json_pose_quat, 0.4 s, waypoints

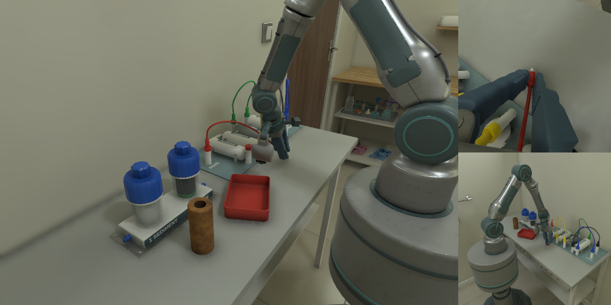R 442 21 34, 0 -42 -91, -57 75 -35, 12. Base. Camera -206 664 508, 75 -48 -46, -54 -84 0
{"arm": {"position": [0.442, 0.021, 0.034], "rotation": [0.065, 0.290, -0.932, 0.207], "gripper": 0.012}, "base": [0.000, 0.000, 0.000]}

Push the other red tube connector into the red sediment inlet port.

{"arm": {"position": [0.473, 0.077, 0.123], "rotation": [-0.100, 0.289, -0.952, 0.021], "gripper": 0.000}}
